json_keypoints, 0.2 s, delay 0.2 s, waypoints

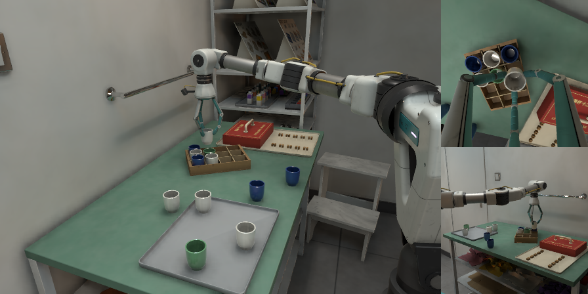R 655 -557 121, 0 0 -100, -34 -94 0, 41, tips 0 -26 198, 25 14 199, -23 14 199. Base. Camera 295 627 548, 23 -90 -37, -97 -24 -3
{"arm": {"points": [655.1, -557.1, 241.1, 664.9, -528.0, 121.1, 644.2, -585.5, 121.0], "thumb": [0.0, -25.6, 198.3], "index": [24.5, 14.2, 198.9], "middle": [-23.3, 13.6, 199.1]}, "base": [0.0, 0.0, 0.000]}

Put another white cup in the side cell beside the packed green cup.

{"arm": {"points": [654.6, -557.7, 237.6, 663.0, -535.4, 117.7, 647.1, -579.5, 117.5], "thumb": [0.0, -10.2, 194.3], "index": [0.6, 2.0, 190.9], "middle": [0.3, 0.0, 190.6]}, "base": [0.1, 0.1, 0.000]}
